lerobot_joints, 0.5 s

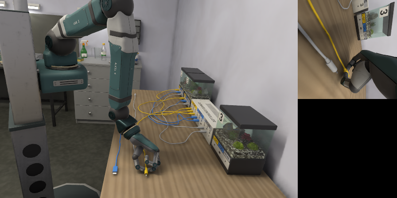R joints 67 59 124 -52 -49, 231 -450 6, -29 -49 -82, 86 -51 0, 1, tips 18 33 108, 19 55 109, 7 44 65. Torso joints 718. Base. Camera -91 -897 491, 53 77 -35, 84 -54 8
{"j1.pos": 67.4, "j2.pos": 59.4, "j3.pos": 124.1, "j4.pos": -52.3, "j5.pos": -48.9, "grip.pos": 1, "thumb_x.pos": 17.7, "thumb_y.pos": 33.2, "thumb_z.pos": 107.8, "index_x.pos": 19.0, "index_y.pos": 54.8, "index_z.pos": 109.2, "middle_x.pos": 6.7, "middle_y.pos": 43.8, "middle_z.pos": 65.0, "t1.pos": 718.2, "forward.pos": 0.0, "left.pos": 0.0, "turn_left.pos": 0.0}

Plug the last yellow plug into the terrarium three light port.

{"j1.pos": 60.5, "j2.pos": 51.2, "j3.pos": 123.9, "j4.pos": -33.5, "j5.pos": -64.8, "grip.pos": 0, "thumb_x.pos": 18.8, "thumb_y.pos": 43.2, "thumb_z.pos": 100.7, "index_x.pos": 22.0, "index_y.pos": 41.8, "index_z.pos": 99.2, "middle_x.pos": 6.7, "middle_y.pos": 45.5, "middle_z.pos": 61.5, "t1.pos": 718.4, "forward.pos": 0.0, "left.pos": 0.0, "turn_left.pos": 0.0}
